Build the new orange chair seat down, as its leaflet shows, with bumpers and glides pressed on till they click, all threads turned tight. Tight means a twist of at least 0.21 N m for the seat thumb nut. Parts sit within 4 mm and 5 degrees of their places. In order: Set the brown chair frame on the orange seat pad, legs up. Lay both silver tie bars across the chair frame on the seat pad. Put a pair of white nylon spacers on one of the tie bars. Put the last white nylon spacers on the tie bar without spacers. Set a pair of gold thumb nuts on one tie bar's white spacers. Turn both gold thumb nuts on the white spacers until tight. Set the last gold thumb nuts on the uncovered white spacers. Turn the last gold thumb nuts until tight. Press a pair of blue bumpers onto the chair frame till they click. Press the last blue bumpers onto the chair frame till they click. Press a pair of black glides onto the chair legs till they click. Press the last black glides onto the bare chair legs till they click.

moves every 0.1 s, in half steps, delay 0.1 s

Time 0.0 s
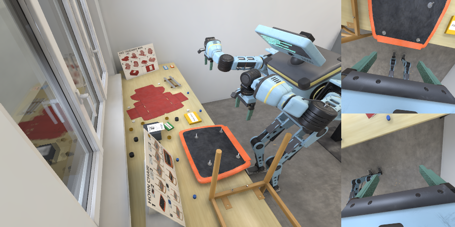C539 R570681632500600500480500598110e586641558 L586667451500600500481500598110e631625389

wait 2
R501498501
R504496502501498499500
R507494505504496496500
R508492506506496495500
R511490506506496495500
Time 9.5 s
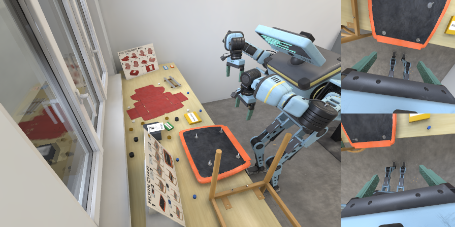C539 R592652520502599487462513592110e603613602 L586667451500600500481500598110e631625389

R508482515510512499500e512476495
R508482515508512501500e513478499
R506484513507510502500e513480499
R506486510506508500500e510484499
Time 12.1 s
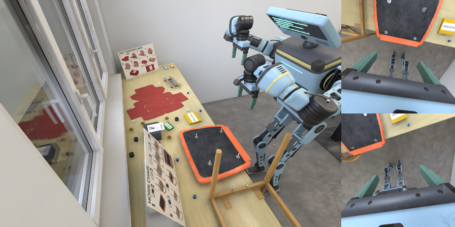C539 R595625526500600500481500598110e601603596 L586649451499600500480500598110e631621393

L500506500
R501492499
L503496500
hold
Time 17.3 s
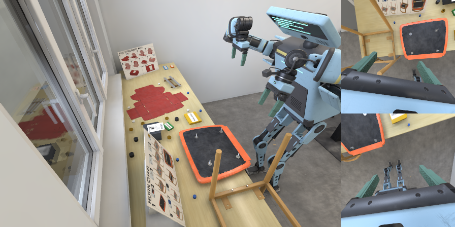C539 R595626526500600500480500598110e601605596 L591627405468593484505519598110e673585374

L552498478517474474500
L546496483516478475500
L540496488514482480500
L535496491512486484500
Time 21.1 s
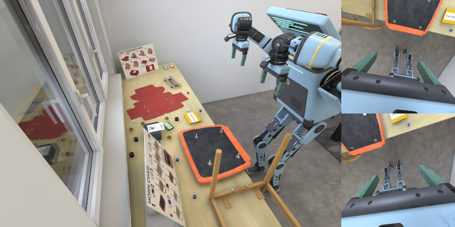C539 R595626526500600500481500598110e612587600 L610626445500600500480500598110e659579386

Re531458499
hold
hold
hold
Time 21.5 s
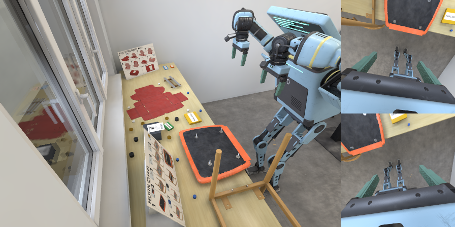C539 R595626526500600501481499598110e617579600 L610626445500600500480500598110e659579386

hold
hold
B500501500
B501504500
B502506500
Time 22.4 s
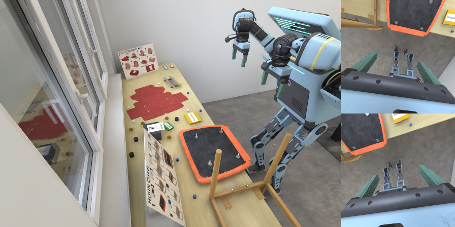C539 R595626521500600500480500598110e617579596 L609626440500600500480500598110e659579382

B505519500
B506521500
B507523501
B507525501
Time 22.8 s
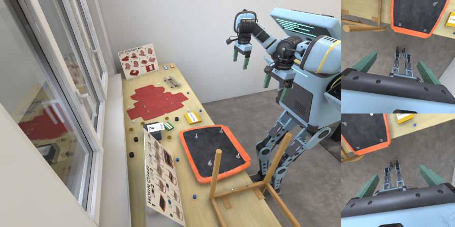C539 R594626512500600500480500598110e616579588 L609626431500600500480500598110e659579374

B507527501
B507528501
B508530501
B509532501
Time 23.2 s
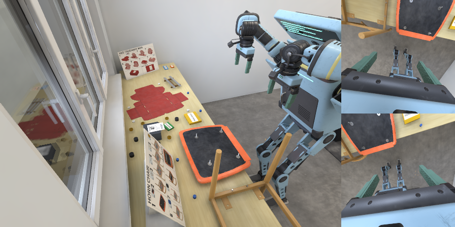C539 R593626500500600500480500598110e615579575 L609626419500600500480500598110e659579362

B509534501
B510535502
B510536502
B510537501
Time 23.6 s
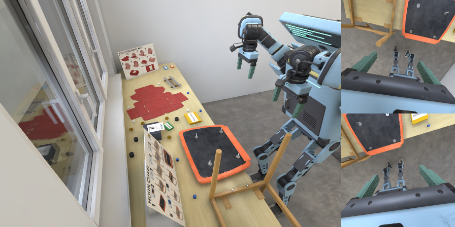C539 R592626484500600500479500598110e614579560 L608626403500600500479500598110e658579346

B510538501
B511539501
B511539502
B511539502
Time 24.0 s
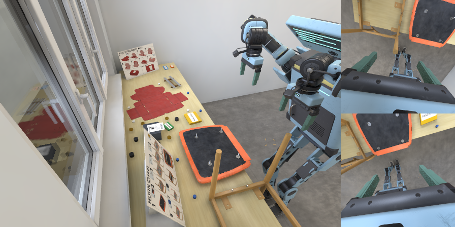C539 R591626466500600500479500598110e612579542 L607626385500600500479500598110e658579329

B510540501
B510540501
B511540501
B511540502
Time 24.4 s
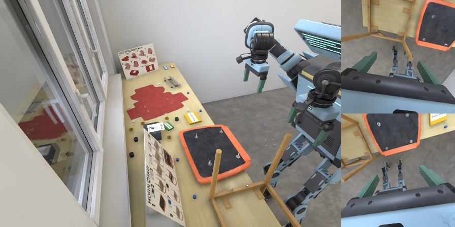C539 R590626448500600500479500598110e611579524 L607626366500600500479500598110e657579311

B511539502
B510538502
B510537501
B510536501
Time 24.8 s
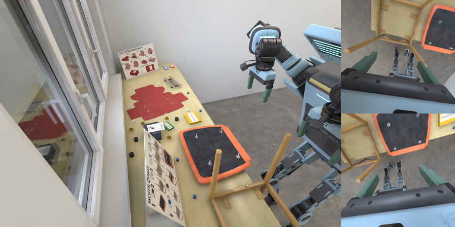C539 R589626429500600500478500598110e610579506 L606626348500600500478500598110e657579293

B510536501
B509535501
B509533501
B509531501
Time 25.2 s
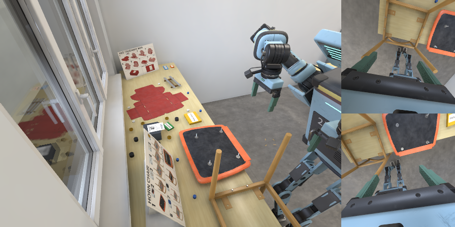C539 R588626413500600500478500598110e609579489 L605626332500600500478500597110e657579276

B508530501
R499500501 B507528501
B507526501
B507524501
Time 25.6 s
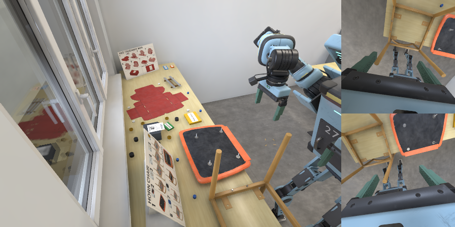C539 R588626399500600500478499597110e608579475 L605626318500600500477500597110e656579263

B506522501
B505520501
B505517501
B504515501
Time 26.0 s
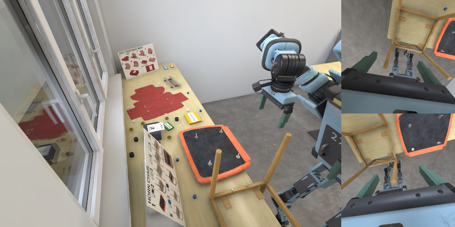C539 R587626389500600501477499597110e607579465 L605626308500600500477500597110e656579252

B504513500
B503510500
B502508500
B501505500
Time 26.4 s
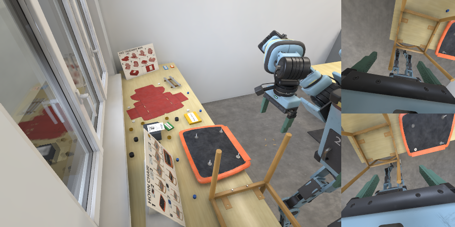C539 R587626384500600501477499597110e607579459 L605626303500600500477500597110e656579246

hold
hold
R499504501500500500460 L499504501500500500460
R496522498500500497460 L496522498500500497460
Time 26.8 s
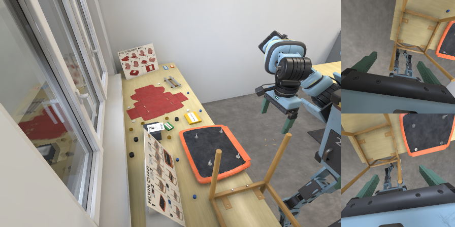C539 R587626383500600500477500597108e607579457 L605626302500600500477500597110e656579245

R491546492502500493460 L492548494502500493460
R484574490502500490463 L488574492502500490460
R479592489502500487500e467536484 L486592491502500487471e472536493
R481602490502500487500e466538479 L486602491502500487500e471540494
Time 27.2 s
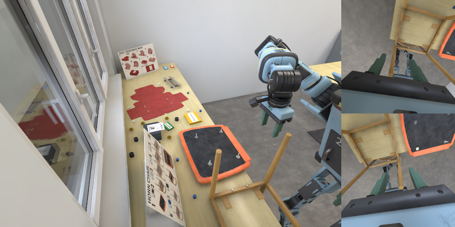C539 R585638382506600502477500597051e603583456 L603638301505600501477500597057e653583244

R484602490502500487500e466542479 L491602492502500487500e468542497
R489604491502500490500e466546482 L495604494504500489500e470544497
R492606494501500492500e470546484 L496604496503500492500
R496608496501498492500 L500606497502500493500
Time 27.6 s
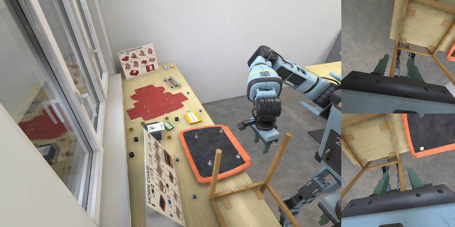C539 R582661379514599504477500597050e595592452 L601661299515599504477500597049e646592243

R500606497500500494500 L501606499500498494500
R504604499502500496500 L506604500500498494500
R508604501500500497500e481546485 L510604502502500496500e476546503
R510606502500500497500e483546483 L511606501e478546506
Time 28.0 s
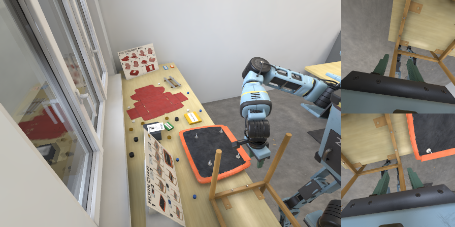C539 R582684379519598505477500597050e589604448 L601684299520598504476500597049e640604243

R511604504e484552485 L513604502501500499500e478550506
R511600504500500497500e485552484 L511598504e480550507
R511592504 L511590504500500497500e481550509
R507566502 L507566502e485536510
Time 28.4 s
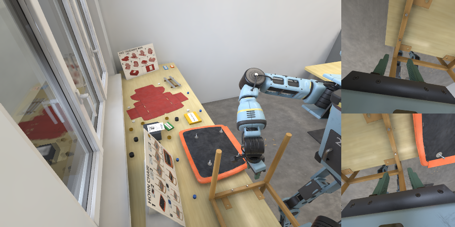C539 R585707380522597505477500597050e586615444 L604707300521598505476500597049e635615244

R506544500 L506544500
R503522500 L504522499
hold
hold
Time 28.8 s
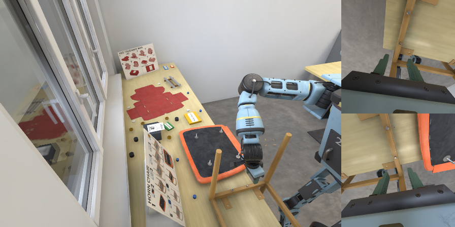C539 R585715380522597505477500597050e585621442 L605715300522597505477500597049e633621246

R500500500
R500504500 L500502500
R500520500 L499520501e500522497
R501538499 L497538500e499544496
R503552497501500499500 L499550499
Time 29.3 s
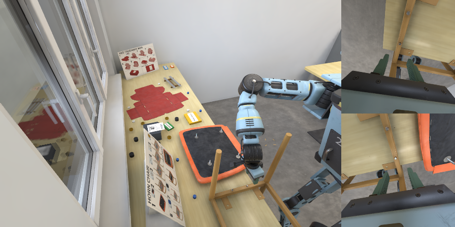C539 R585717380521598505477500597050e585622442 L605716300522598505477500597049e633622246

R503554497e496544490 L499552499
R501550499e500550497 L500550500
R501548501 L500546500
R500544500 L499542501
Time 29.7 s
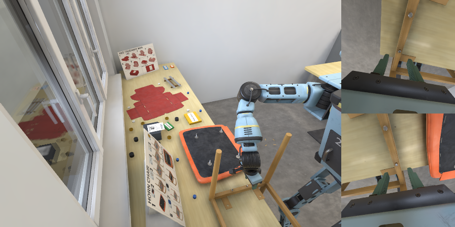C539 R586728379522597506477500597050e584631440 L604728300522597505477500597049e631631247

R500540500 L500538500
R500536500 L500534500
R500528500 L500528500
R500516500 L500516500
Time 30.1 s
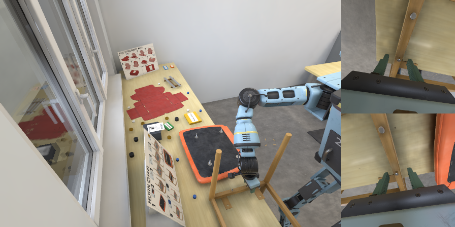C539 R586737379522597506477500597050e584637438 L604736300522597505477500597049e630637249

hold
L500500500
hold
R500500500500500500460 L501500499500500500460
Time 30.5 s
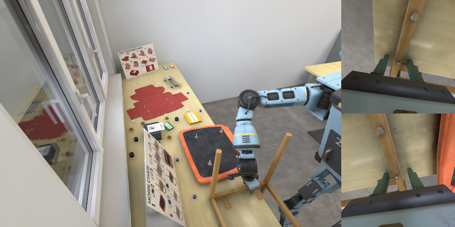C539 R586739379522597505477500597050e584639437 L604738300522597505477500597049e630638249

R500500500500500500460 L500500500500500500460
R500500500500500500460 L500500500500500500460
R500500500500500500468
hold
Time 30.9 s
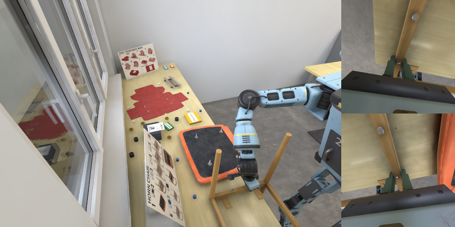C539 R586739379522597505477500597018e584639437 L604738300522597505477500597018e630638249

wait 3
R501486501 L500486500
R501470501 L500472500
R500456500 L500456500e505468493
R503452500 L503452500e505466493
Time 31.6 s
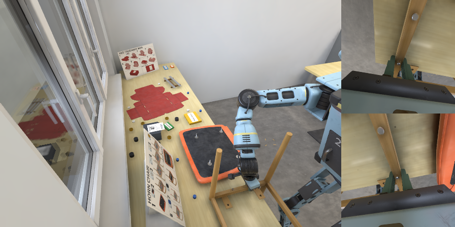C539 R586737379522597505477500597018e584638438 L604736300522597505477500597018e631637248

R510448502 L507446502500500500500e506468489
R515450502 L514448504e509472486
R520450504 L521450506e511472488
R527454506 L528454507e511472488
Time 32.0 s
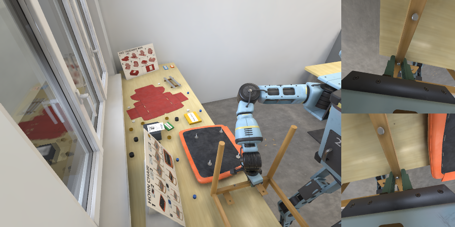C539 R588727380522597505477500597018e584631441 L606727300521598505477500597018e632630246

R532456506 L531456508e512474487
R532456506 L531456508e513476488
R527458506 L525458507e510478494
R522470504 L521468506e509482492
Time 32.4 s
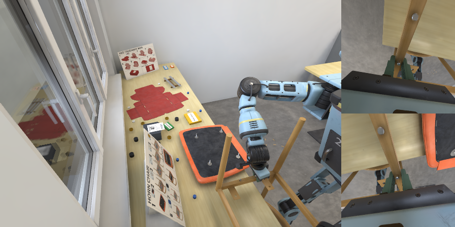C539 R594719381521598505477500597018e585625445 L612718302521598505477500597018e635625243

R513482502 L514482504e503492497
Le500496500
hold
hold
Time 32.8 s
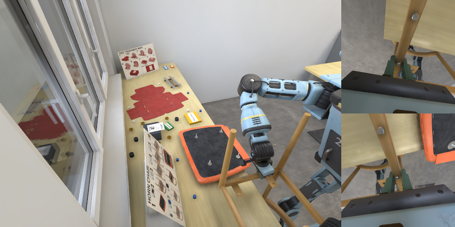C539 R597715382522597505477500597018e585623447 L615714302522598505477500597018e636622241

R503494500
R503494500
hold
B500498500
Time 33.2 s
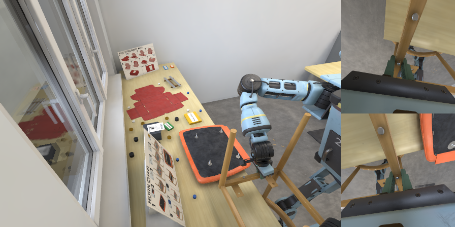C539 R597715382522597505477500597018e585623447 L615714302521598505477500597018e636622241

B500494500
B500491500
B500488500
L500492503 B500486500
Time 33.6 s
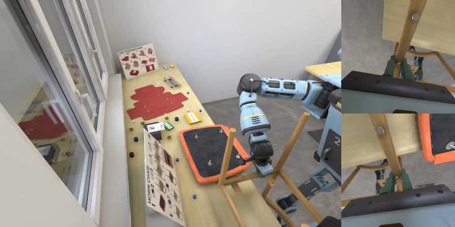C539 R596715384522597505477500597018e585623449 L615715304521598505477500597018e636623244

B500483500
B500480500
B500478500
B500475499
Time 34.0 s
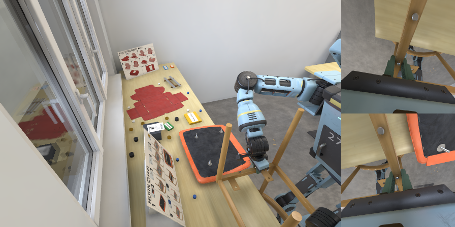C539 R595715391522597505477500597018e583624456 L613715311522598505477500597018e634622251

B500473499
B500471500
B500469500
B500468500
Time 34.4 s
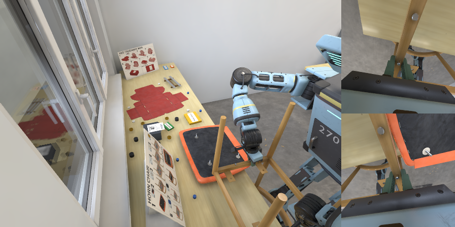C539 R592715403522597505477500597018e581624467 L610715323522598505477500597018e631622262

B500466500
B500464500
B501463499
B501462499
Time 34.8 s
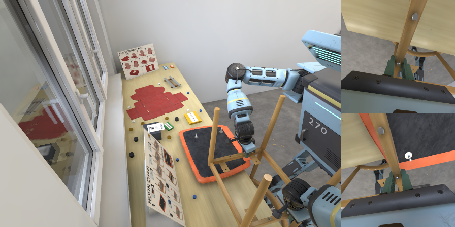C539 R589715417522597505477500597018e577624482 L607715337522598505477500597018e628622277

B500462500
B500461500
B500461500
B500461500
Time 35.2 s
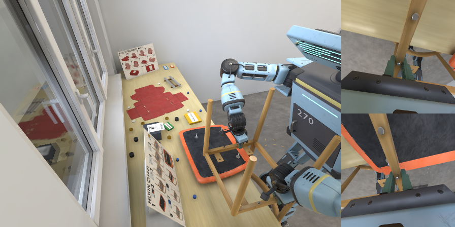C539 R585715433522597505477500597018e573624498 L603715354522598505477500597018e624623293

B500461500
B500461499
B500461499
B500462500
